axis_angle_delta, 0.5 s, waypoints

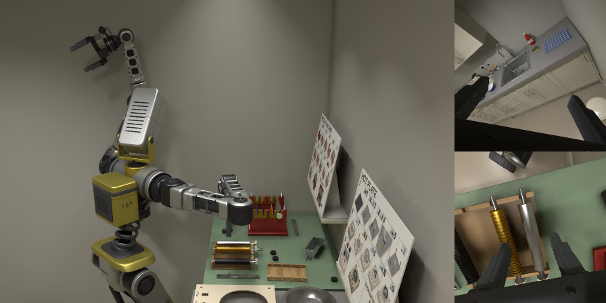R 280 -278 948, -1 0 -100, 71 70 0, 54. L -21 277 1624, -78 46 -42, 59 31 -75, 110. Base. Camera -906 -1544 1806, 65 70 -29, 73 -68 -1

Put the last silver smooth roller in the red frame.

right position: 0.1 0.0 -2.9; gripper: 3.7
left position: 0.0 0.0 0.0
base: 0.0 0.0 0.0
